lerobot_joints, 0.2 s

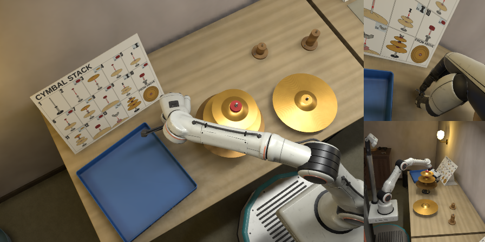R joints -37 34 73 -57 71 58, 694 348 38, -1 0 -100, 90 -43 -1, 6, tips 22 46 177, 23 82 178, 10 64 89, -14 61 80, -31 60 73. Torso joints 341. Camera 253 585 1335, 29 -20 -94, -55 -83 0
{"j1.pos": -37.2, "j2.pos": 33.9, "j3.pos": 72.8, "j4.pos": -57.0, "j5.pos": 71.1, "j6.pos": 58.0, "grip.pos": 4, "thumb_x.pos": 21.7, "thumb_y.pos": 46.3, "thumb_z.pos": 176.5, "index_x.pos": 22.7, "index_y.pos": 82.3, "index_z.pos": 178.4, "middle_x.pos": 9.6, "middle_y.pos": 64.4, "middle_z.pos": 89.3, "ring_x.pos": -14.3, "ring_y.pos": 61.4, "ring_z.pos": 79.5, "little_x.pos": -31.2, "little_y.pos": 59.6, "little_z.pos": 72.5, "t1.pos": 340.9}

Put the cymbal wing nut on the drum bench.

{"j1.pos": -37.3, "j2.pos": 34.2, "j3.pos": 74.6, "j4.pos": -57.6, "j5.pos": 69.1, "j6.pos": 61.1, "grip.pos": 0, "thumb_x.pos": 22.5, "thumb_y.pos": 56.4, "thumb_z.pos": 173.8, "index_x.pos": 24.4, "index_y.pos": 71.9, "index_z.pos": 175.0, "middle_x.pos": 9.5, "middle_y.pos": 63.7, "middle_z.pos": 89.5, "ring_x.pos": -14.7, "ring_y.pos": 61.1, "ring_z.pos": 79.6, "little_x.pos": -30.6, "little_y.pos": 59.4, "little_z.pos": 73.1, "t1.pos": 341.0}
